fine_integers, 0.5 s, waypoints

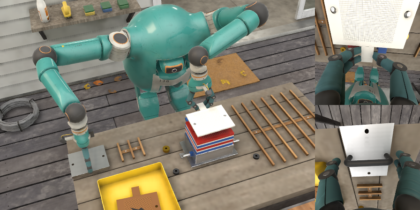R 458 -477 41, 1 -1 -100, -100 0 -1, 126, tips 0 -75 145, 12 74 146, -12 73 147. L 475 0 169, 4 6 -100, 1 -100 -6, 21, tips 0 19 144, 12 -20 147, -12 -20 146. Base. Camera 1437 -438 1146, -71 19 -68, 31 95 -5
45803,-47673,4116,22186,-22152,221,12610,0,-7460,14528,1152,7358,14645,-1151,7341,14651,47523,-43,16873,-30786,-147,-601,2124,0,1869,14430,1152,-1961,14657,-1152,-1970,14583,0,0,0

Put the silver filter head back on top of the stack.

45736,-47556,1367,22242,-22009,121,11840,0,-6571,14602,1152,6392,14686,-1151,6425,14692,47545,-31,15864,-30788,-148,-618,635,0,-1341,12726,1152,850,13444,-1152,613,13398,-12,1,0
